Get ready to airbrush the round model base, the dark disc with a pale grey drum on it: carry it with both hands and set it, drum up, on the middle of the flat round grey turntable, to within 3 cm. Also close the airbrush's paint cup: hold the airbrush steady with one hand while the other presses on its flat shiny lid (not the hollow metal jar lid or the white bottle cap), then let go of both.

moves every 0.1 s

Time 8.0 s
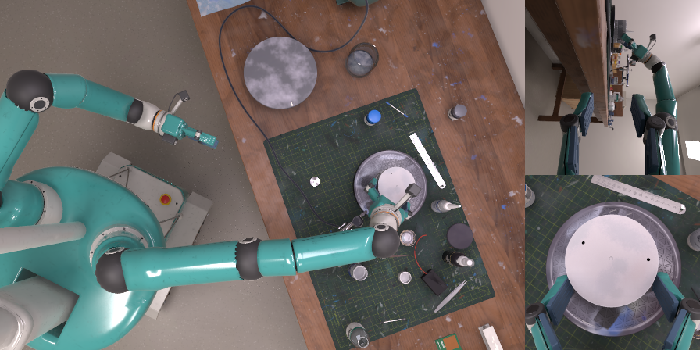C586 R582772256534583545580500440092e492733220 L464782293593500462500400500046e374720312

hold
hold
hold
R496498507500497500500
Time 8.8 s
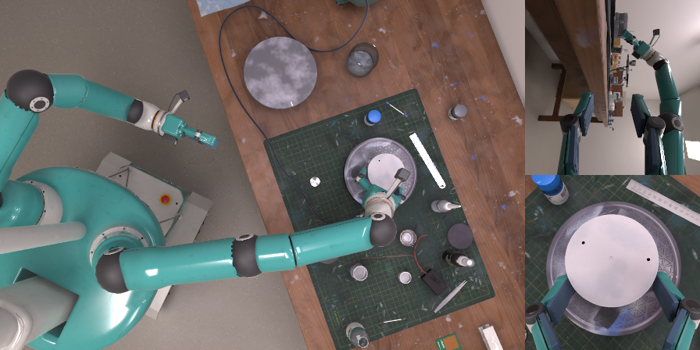C586 R575772266525583550589500455092e491729222 L464783293593500462500400500046e374720312

R477498517501486500500
R476498513500486500500
R477498511500486500500
R477498510500486500500
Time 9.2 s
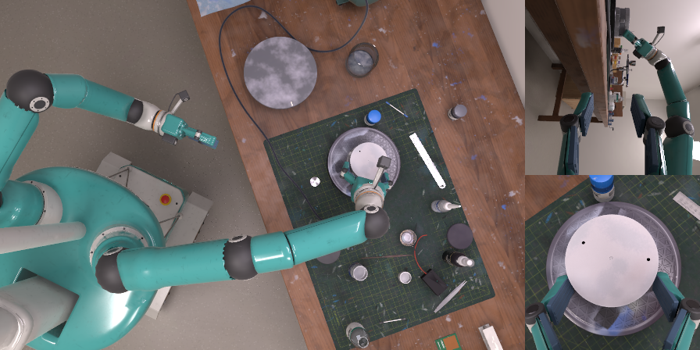C586 R565772272514583554597500474092e488722222 L464782293593500462500400500046e374720312

R477498510501486500500
R478498511501486500500
R478498513500485500500
R478498517500486500500
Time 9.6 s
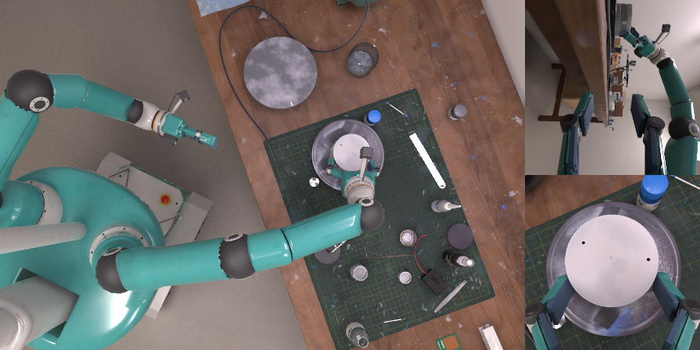C586 R556772278502583556600500496092e486719223 L464783293593500462500400500046e374720312

R478498519500486500500
R478498519500486500500
R478498518501487500500
R478498514501489500500
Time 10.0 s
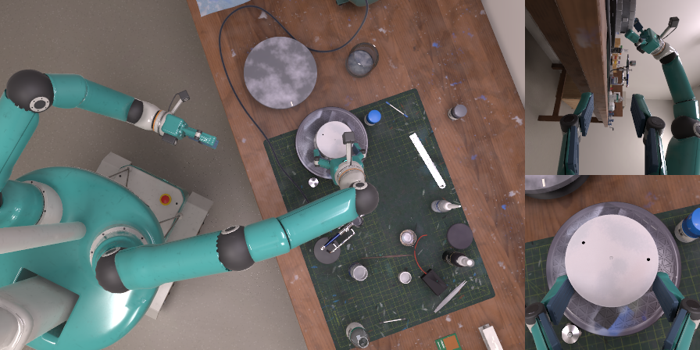C586 R546772286491582556599500516092e485718227 L464783293593500462500400500046e374720312

R480498508500491500500
R487498503500495500500
hold
hold
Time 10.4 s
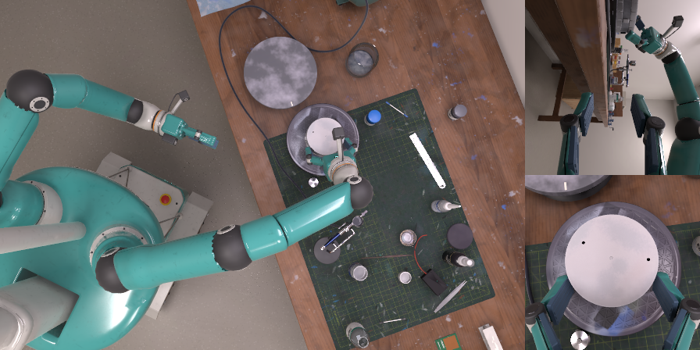C586 R542772288487583555597500522092e484715228 L464783293593500462500400500046e374720312

hold
R491497498500497500500
R482497497500495500500
R477497495501495500500
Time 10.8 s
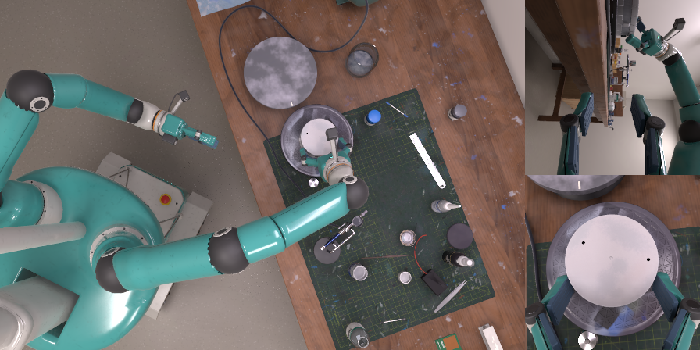C586 R537772287485583554596500527092e482712227 L464783293593500462500400500046e374720312

R476497493501495500500
R476498491
R476498491
R476498492
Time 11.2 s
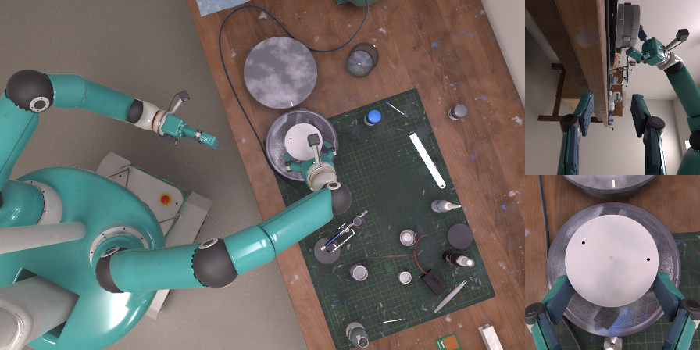C586 R527772284483582554595500530092e476702222 L464782293593500462500400500046e374720312

R476498493
R475498494
R475498495
R475497496
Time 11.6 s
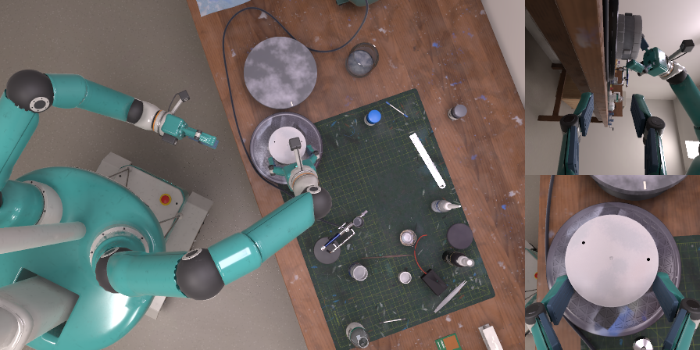C586 R516772282483582554595500530092e470695218 L464783293593500462500400500046e374720312

R475497497
R476498499
R477498500
R481498499
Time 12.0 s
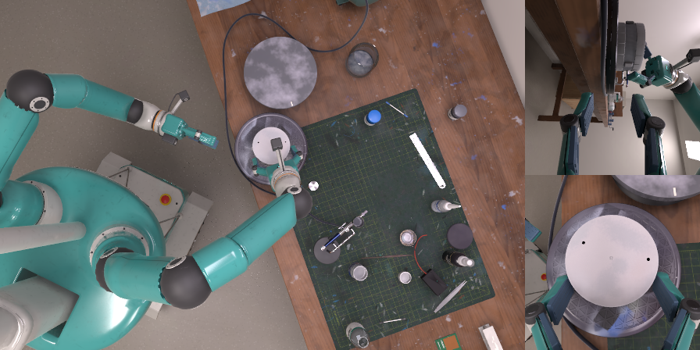C586 R506772282483582554595500530092e464689215 L464783293593500462500400500046e374720312

R486498499
R492498499
hold
R500498500
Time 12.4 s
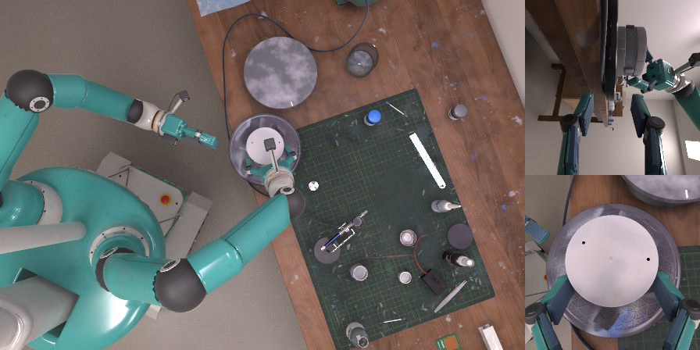C586 R503772282483582554595500530092e462688214 L464782293593500462500400500046e374720312

hold
hold
hold
L506499496500500500479
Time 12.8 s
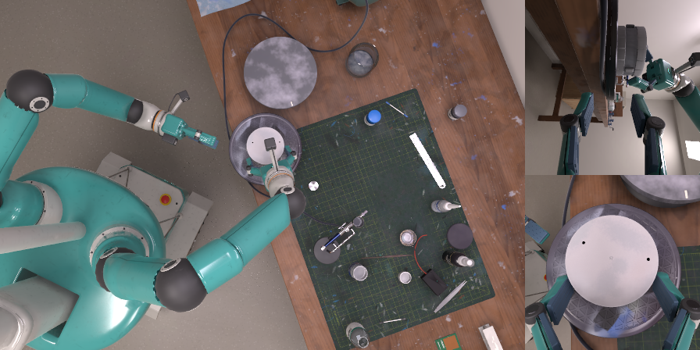C586 R503772282483582554595500530092e462688214 L464782293593500462500400500046e374720312

L512500492
R500498499 L513500491
L510500493
L506500496
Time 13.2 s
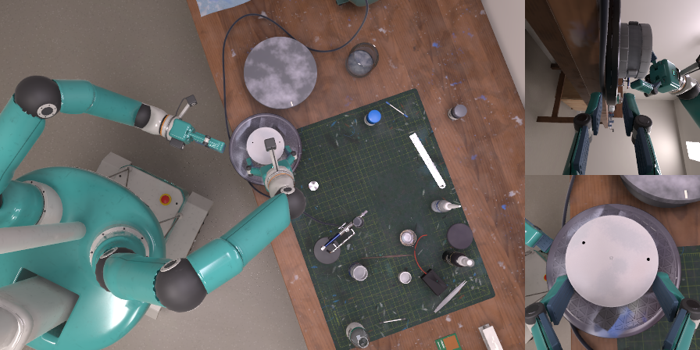C586 R503772282483582554595500530092e462688214 L470783290593500462500400500025e378721309

hold
hold
hold
L502497499500500500496
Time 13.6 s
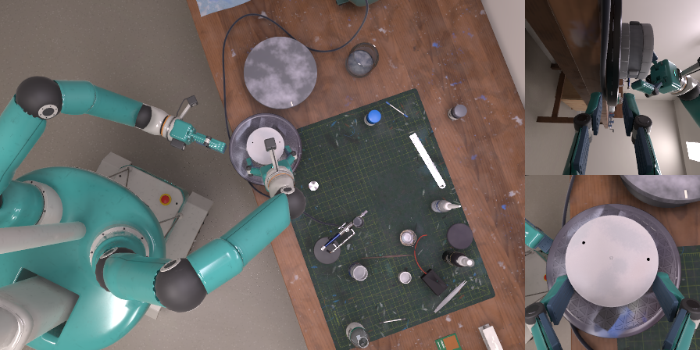C586 R503772282483582554595500530092e462688214 L470783290593500462500400500025e378722309

L504497498
L507497496
L509498496
L510499496
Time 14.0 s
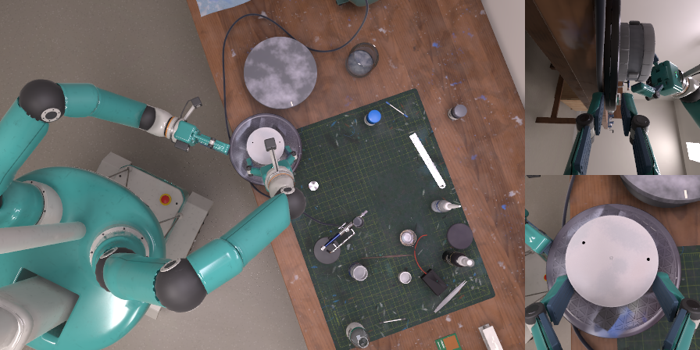C586 R503772282483582554595500530092e462688214 L473783288593500462500400500021e380722307

L509499496
L506499497
L504499498
L502499499
